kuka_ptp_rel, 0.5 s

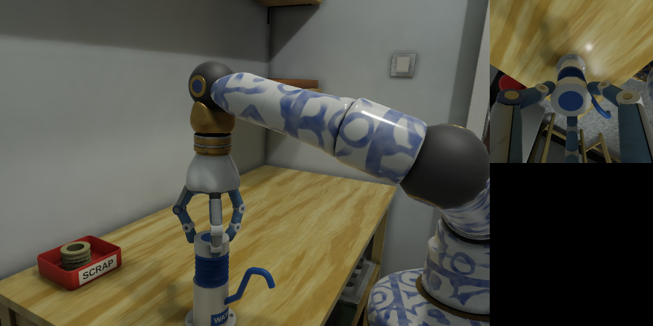R joints 111 -66 80 85 66 101 164, 508 191 159, 0 0 -100, -100 8 0, 53, tips 0 -35 146, 29 17 146, -30 19 146. Torso joints 390. Base. Camera 320 719 428, 24 -94 -24, -97 -26 3

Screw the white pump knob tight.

PTP_REL {A1 -0.65, A2 3.01, A3 3.08, A4 0.09, A5 -3.04, A6 -2.92, A7 -29.55}
GRIP(63.2)
SET_thumb({thumb_x 0.0, thumb_y -8.1, thumb_z 0.9})
SET_index({index_x 8.2, index_y 4.3, index_z 1.5})
SET_middle({middle_x -8.4, middle_y 4.9, middle_z 1.4})
SET_torso({t1 -1.2})
